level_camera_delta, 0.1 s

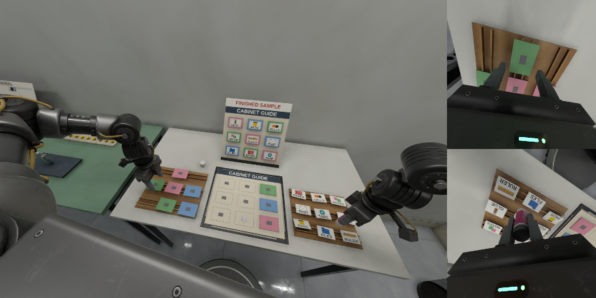R 417 533 176, 0 100 0, -87 0 -49, 25. L -302 592 356, 0 100 -3, 18 3 98, 63. Base. Head 16 47. Camera 637, 0 73 68, 100 0 0

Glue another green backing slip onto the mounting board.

R500500500500500500475 L487515505500500500501 B500500500
